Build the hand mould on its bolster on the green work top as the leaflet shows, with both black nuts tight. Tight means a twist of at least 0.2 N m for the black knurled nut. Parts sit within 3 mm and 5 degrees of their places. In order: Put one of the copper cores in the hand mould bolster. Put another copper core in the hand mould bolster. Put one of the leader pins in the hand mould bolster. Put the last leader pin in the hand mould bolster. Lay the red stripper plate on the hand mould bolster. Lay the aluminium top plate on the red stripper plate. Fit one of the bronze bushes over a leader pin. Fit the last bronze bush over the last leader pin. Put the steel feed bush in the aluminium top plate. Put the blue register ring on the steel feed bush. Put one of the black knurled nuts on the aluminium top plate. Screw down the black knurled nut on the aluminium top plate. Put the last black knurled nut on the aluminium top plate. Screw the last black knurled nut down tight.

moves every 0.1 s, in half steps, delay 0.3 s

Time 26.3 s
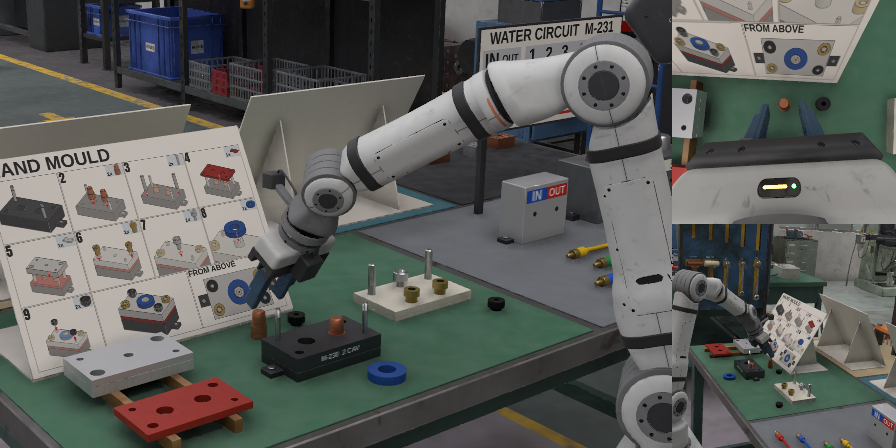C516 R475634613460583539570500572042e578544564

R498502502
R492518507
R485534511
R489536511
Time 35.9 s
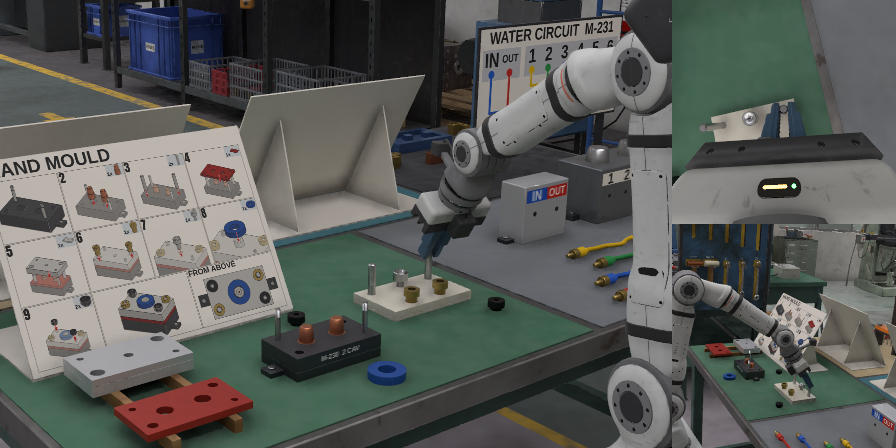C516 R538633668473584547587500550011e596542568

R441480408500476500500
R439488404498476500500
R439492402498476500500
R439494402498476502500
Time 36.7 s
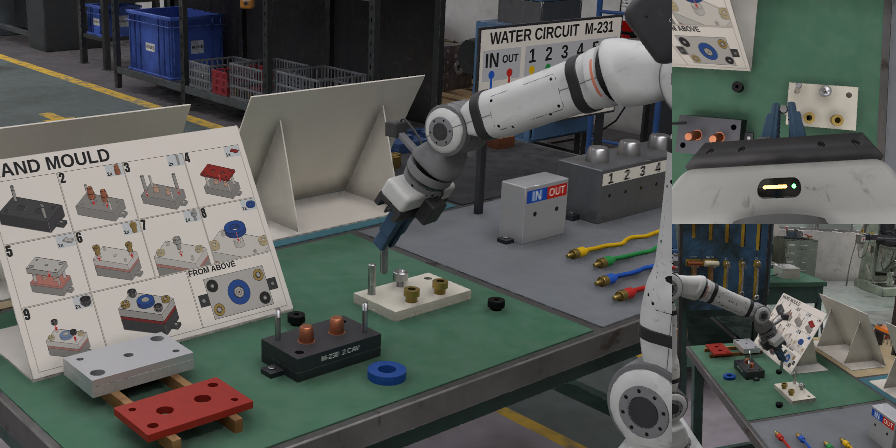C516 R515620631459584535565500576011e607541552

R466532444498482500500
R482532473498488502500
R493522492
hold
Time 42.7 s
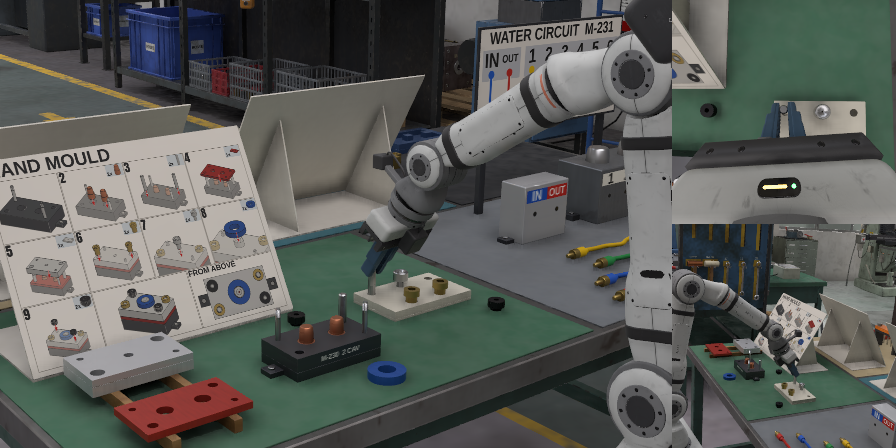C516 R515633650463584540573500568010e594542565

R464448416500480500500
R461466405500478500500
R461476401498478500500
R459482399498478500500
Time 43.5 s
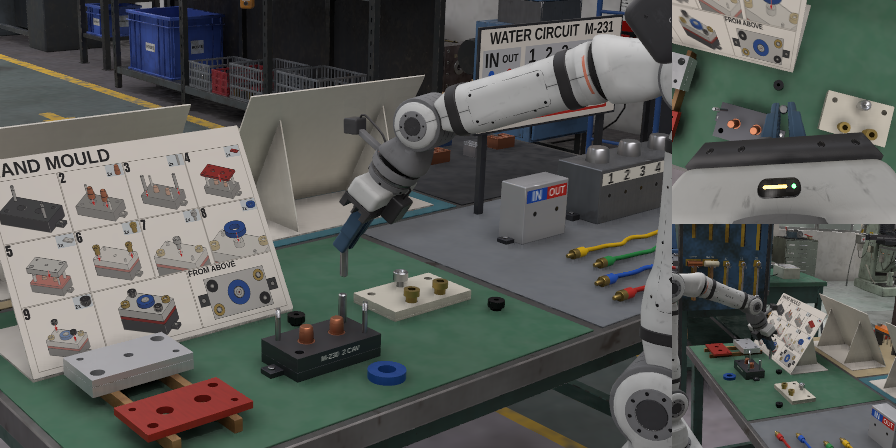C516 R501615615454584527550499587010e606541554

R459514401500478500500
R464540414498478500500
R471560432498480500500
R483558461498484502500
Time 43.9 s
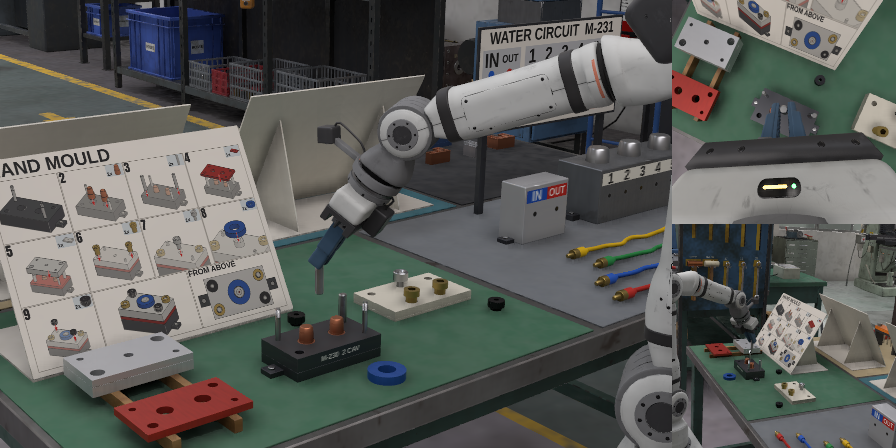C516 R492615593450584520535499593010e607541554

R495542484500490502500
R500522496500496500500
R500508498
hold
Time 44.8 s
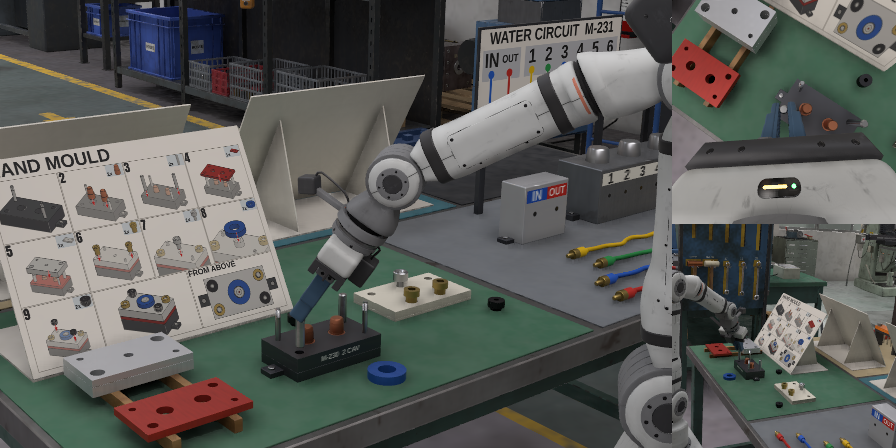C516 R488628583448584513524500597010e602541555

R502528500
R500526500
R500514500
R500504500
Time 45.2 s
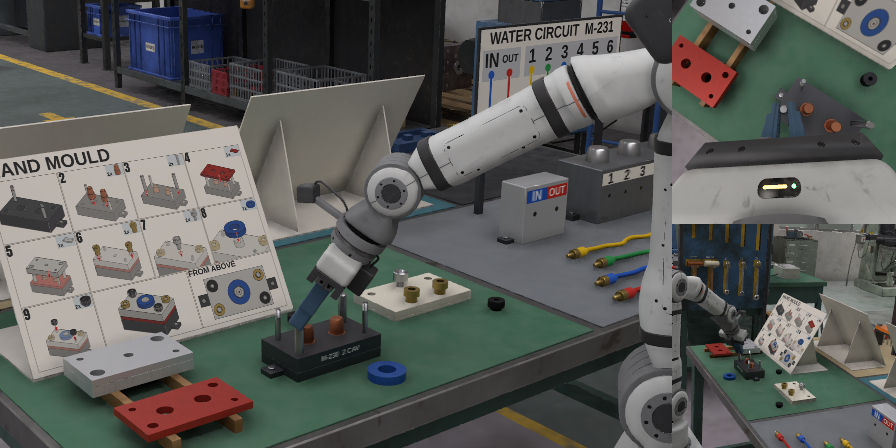C516 R488632583448584513524500597010e600541556

hold
hold
R500502500500500500510
hold
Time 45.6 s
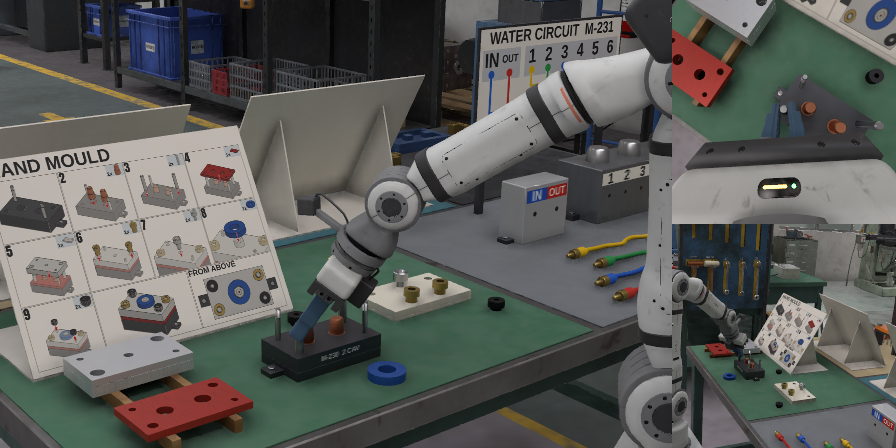C516 R488634583447584513524500597010e599541556

hold
hold
hold
hold
R500484500
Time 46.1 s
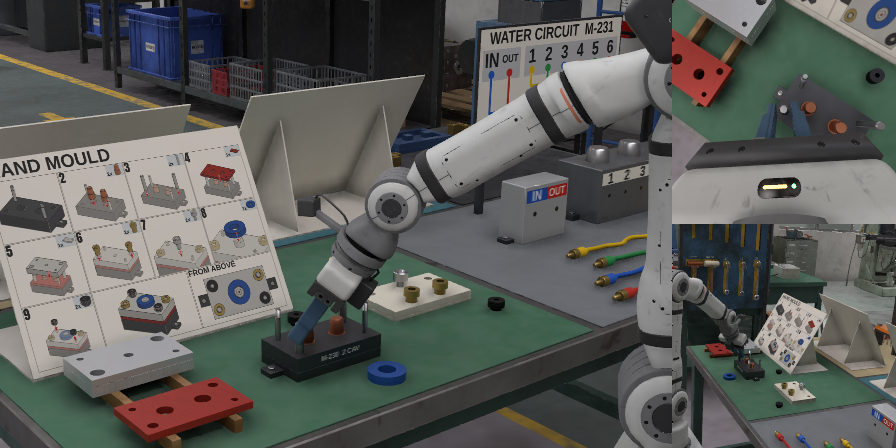C516 R488635583447584513524500597020e599541556

R500466498500498498500
R493452490498490494500
R482450479497480488500
R469466466497474484500
R461484455499472482540
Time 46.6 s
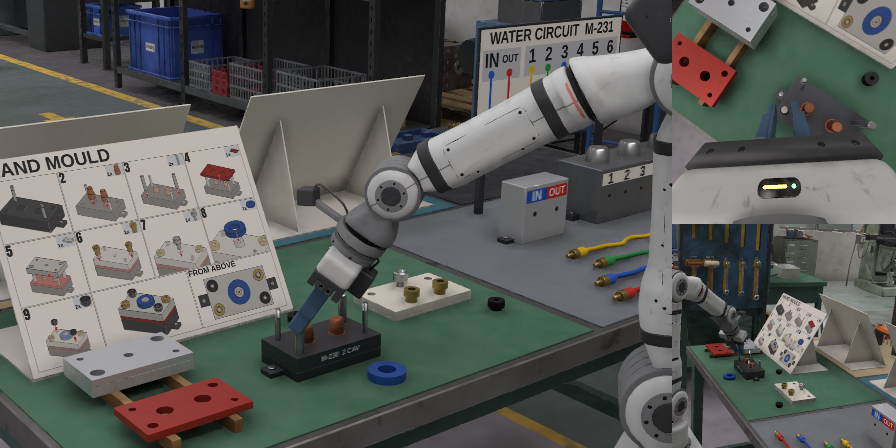C516 R487628582449585511521500598020e601541556

R457498453499470482540
R457504453499470482540
R457506453501470482540
R456508451503470482540
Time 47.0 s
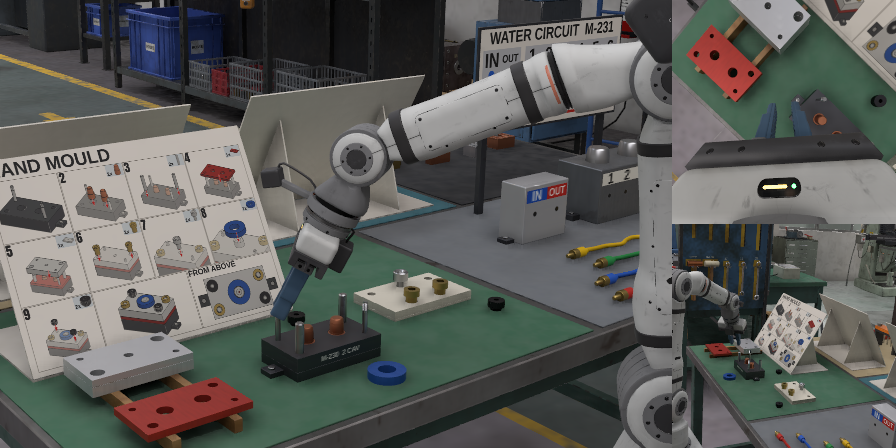C516 R481624575458591502503499600026e595541557

R458510453503470482540
R457512455503470482540
R457512455505472482540
R459514457507472481500
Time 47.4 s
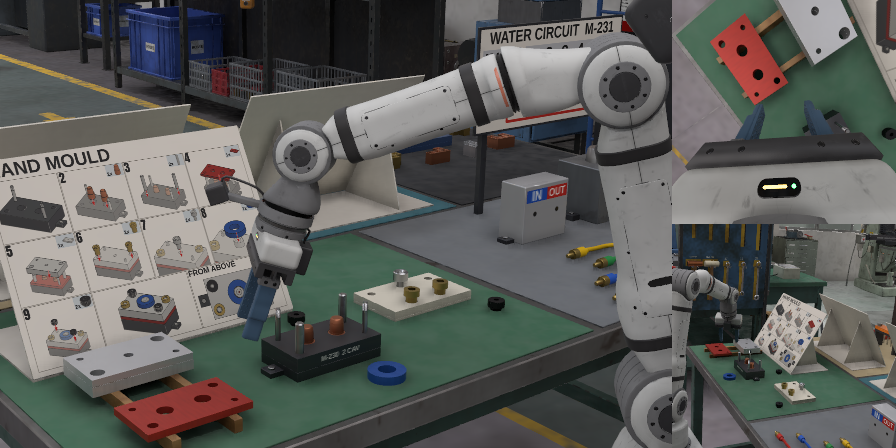C516 R470626563473596495478499597066e576545558

R459520459507470483500
R461524461507470483500
R465532464507472485500
R472536472509474487500
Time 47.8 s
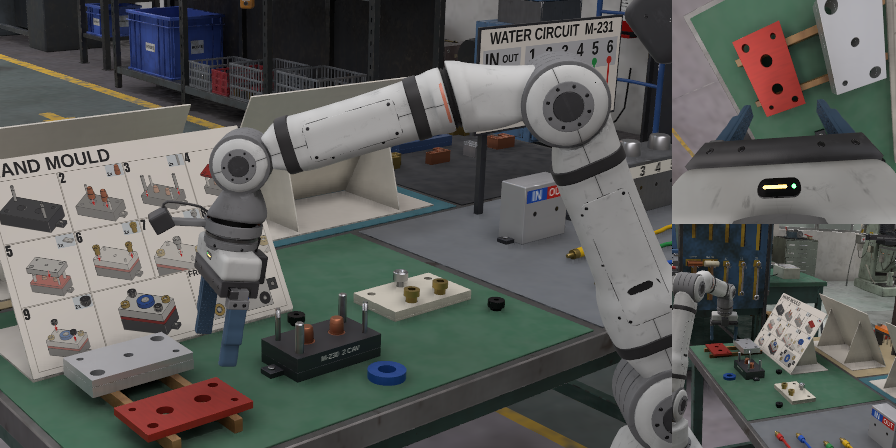C516 R462629555487599495459499591098e564549557

R485534485507480489500
R494524494504488494500
R500512500
hold
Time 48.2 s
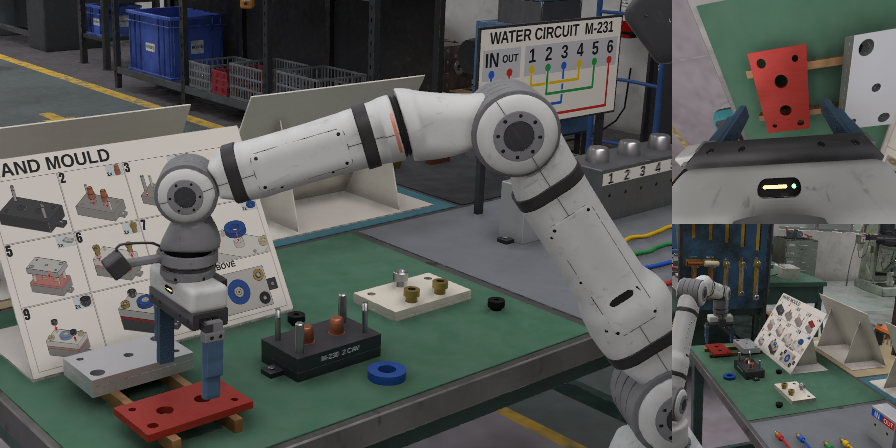C516 R455637547499600500440500580106e547558553

hold
hold
R498516498
R498532498
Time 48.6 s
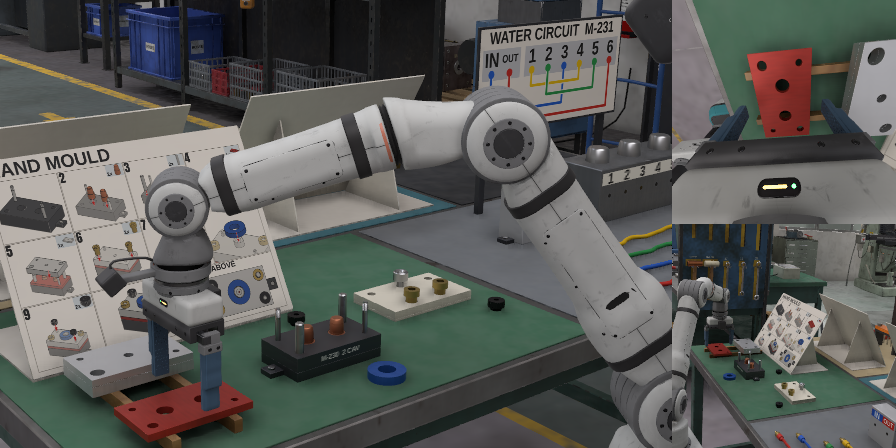C516 R455638547500600500438500579106e546558552

R498534498
R500526500
R500514500
hold
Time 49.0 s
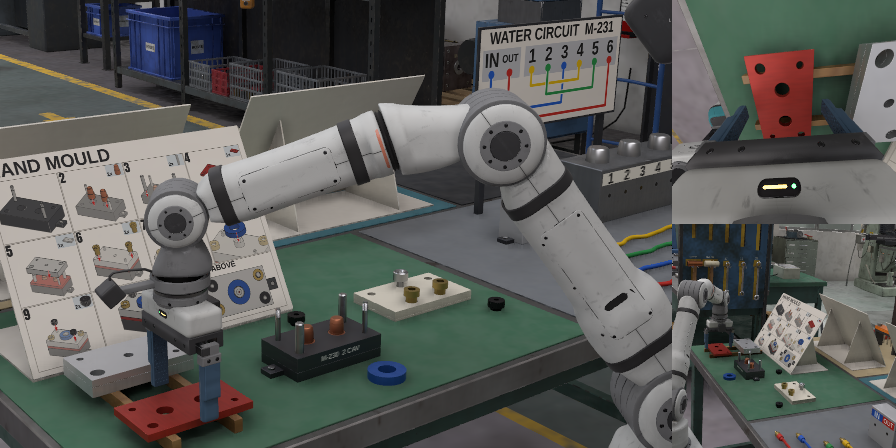C516 R455643547500600500439500579106e545559552

hold
R500498500500500500460
R500498500500500500460
R500500500500500500460
R500500500500500500460
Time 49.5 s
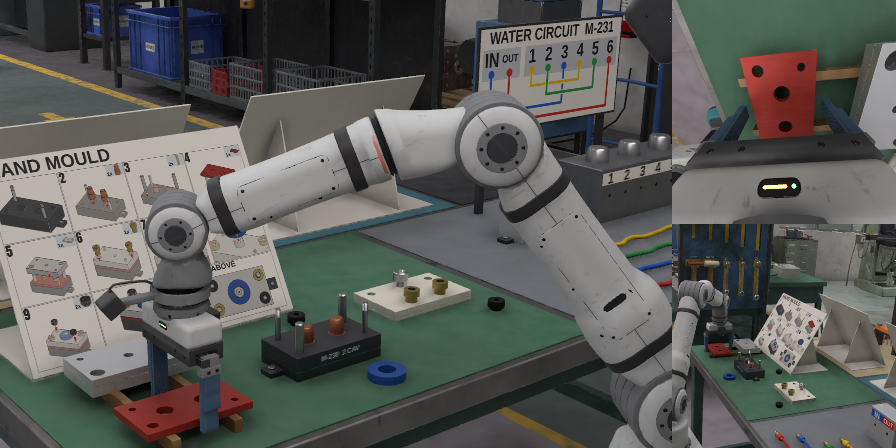C516 R455645547500600500439500579106e545560552

R500500500500500500460
R500500500500500500460
R500500500500500500490
R500500500500500500490
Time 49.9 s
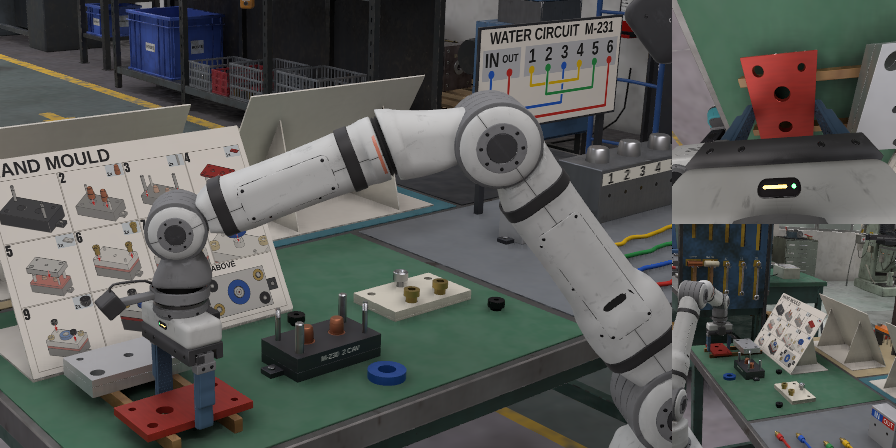C516 R455645547500600500439500579084e545560552

R500500500500500500490
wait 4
R502480502
R507460508
R520438525
R537428545
R553434562
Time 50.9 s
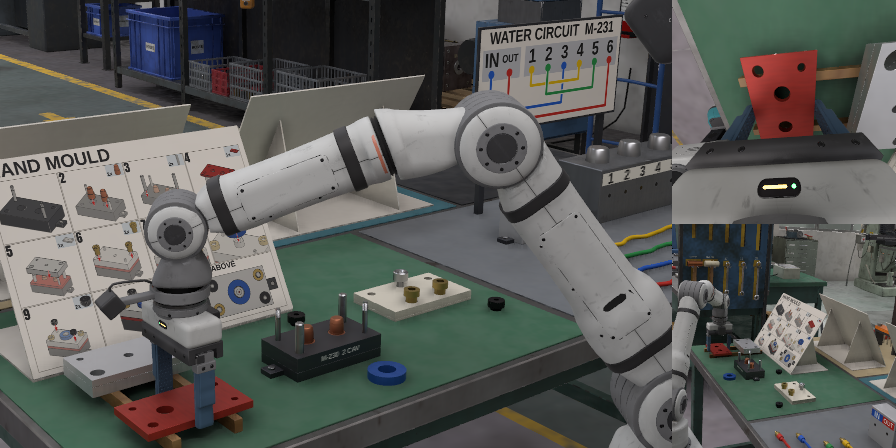C516 R455644547500600500439500579084e545560552

R559450572
R564464580
R566470583
R566474583
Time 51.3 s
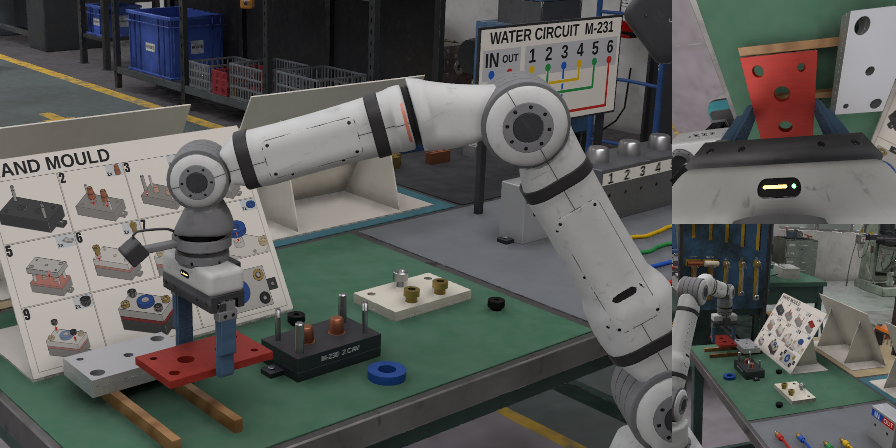C516 R464629558500600500439500579084e557552557

R566480581
R566488583
R564496580
R548512559
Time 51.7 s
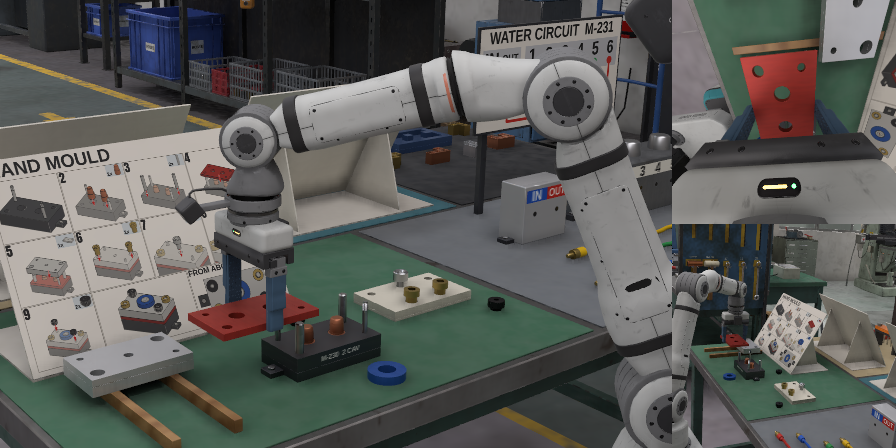C516 R476624574500600499439500579084e567548561

R529524536
R511518517502500500500
hold
hold
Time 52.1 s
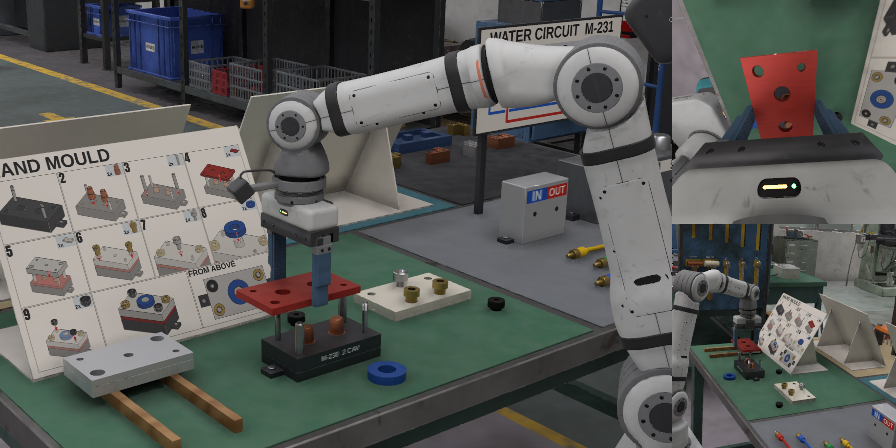C516 R490625591500600499439500579084e577545564

hold
R511500509
R523500516
R525500518
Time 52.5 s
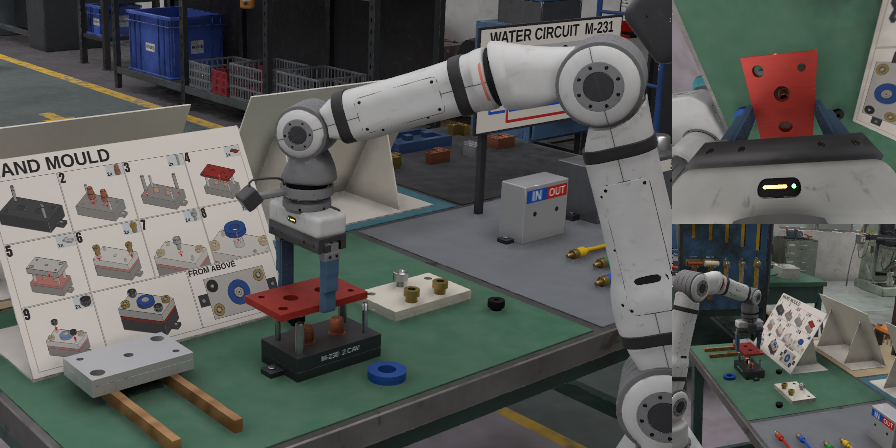C516 R490626593500600500439500579084e577545564

R521504515
R513508509
R506508504
R500514502
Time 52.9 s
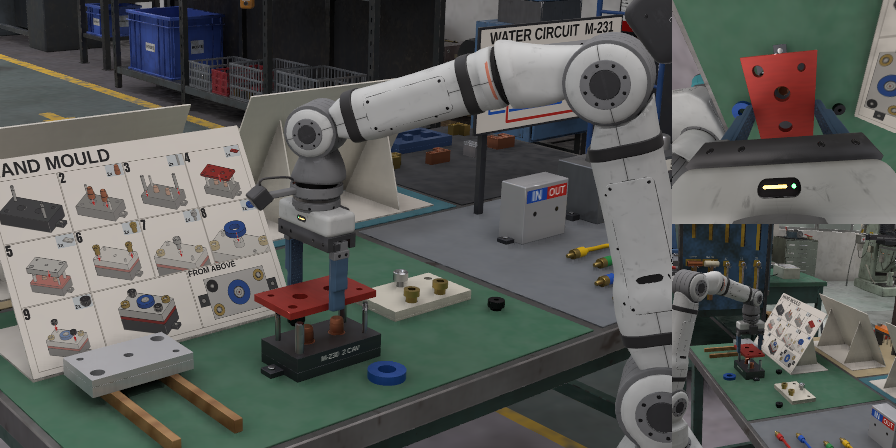C516 R494627596500600500439500579084e580544564

R500522502
R500526500
R500528500
R500528500
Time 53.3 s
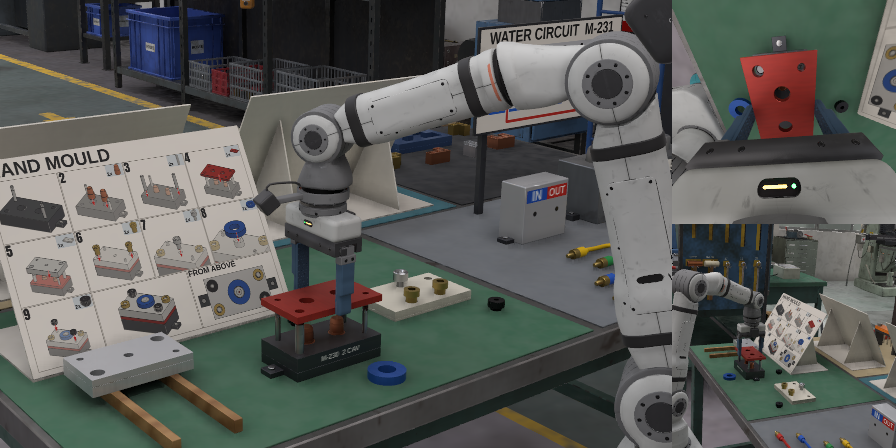C516 R496630597500600500439500579084e579544564

R500530500
R500526500
R500522500
R502512500
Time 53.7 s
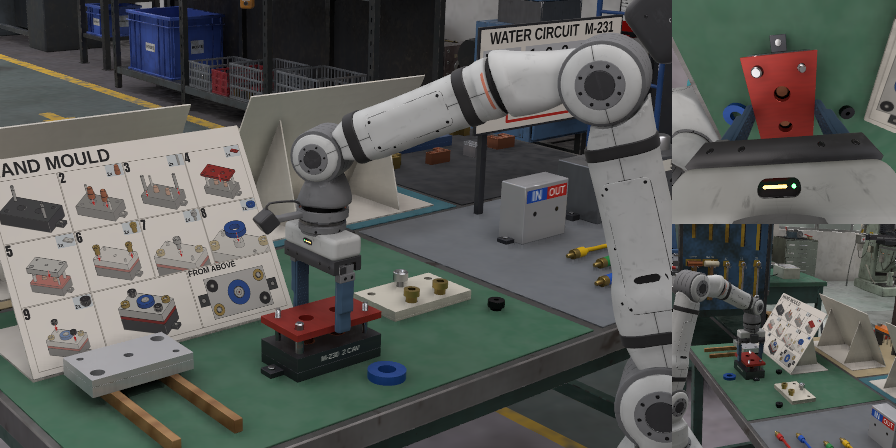C516 R496637597500600500439500579084e577545565

hold
hold
R500500500500500500515
hold
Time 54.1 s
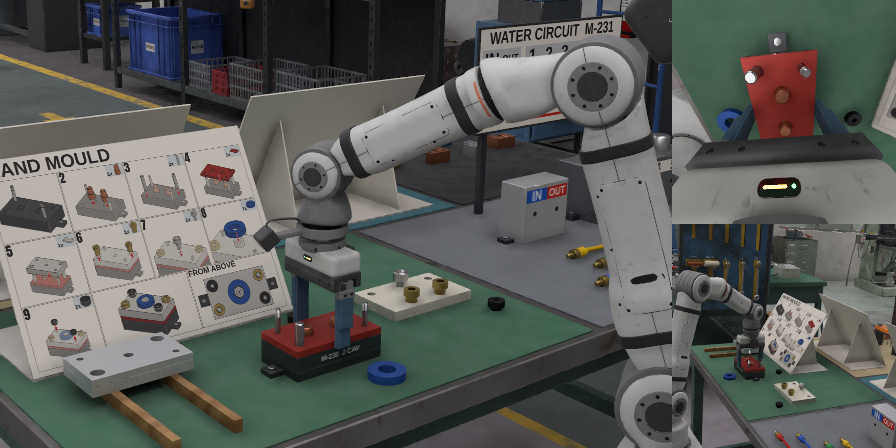C516 R496641597500600500439500579084e576545566

hold
R500500500
hold
hold
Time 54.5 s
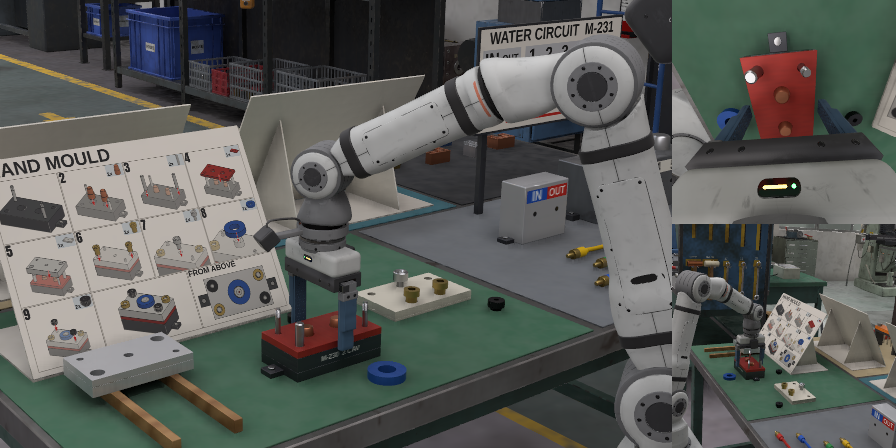C516 R496641597500600500439500579099e576545566

R500482500
R496460498
R475436492
R451428484500500500508
R426444473
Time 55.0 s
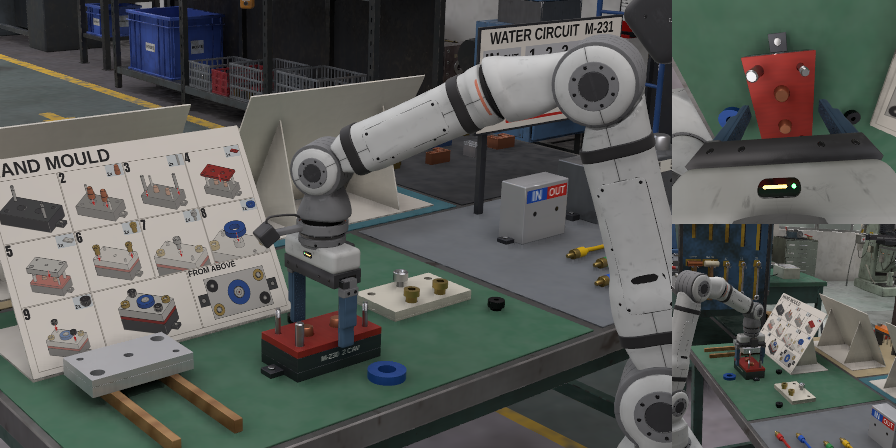C516 R496638597500600500439500579099e577545566

R407466467
R397486465
R395496465
R395502463
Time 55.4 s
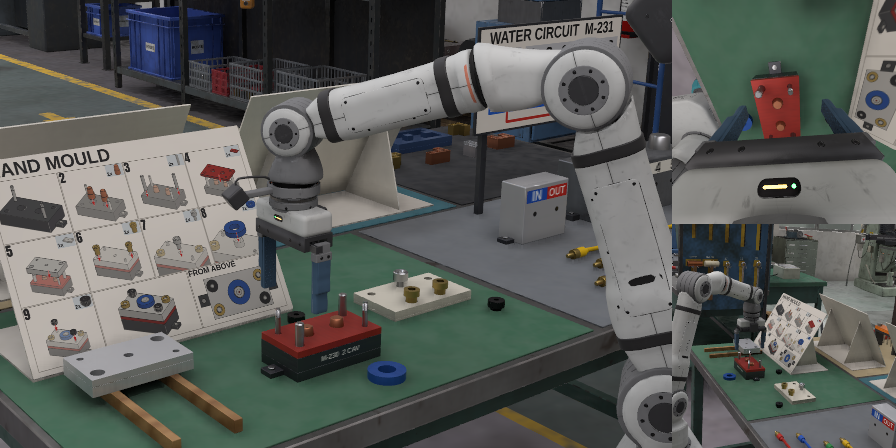C516 R480625591500600500439500579107e569547565

R395506463
R397510465
R397514465
R403526467
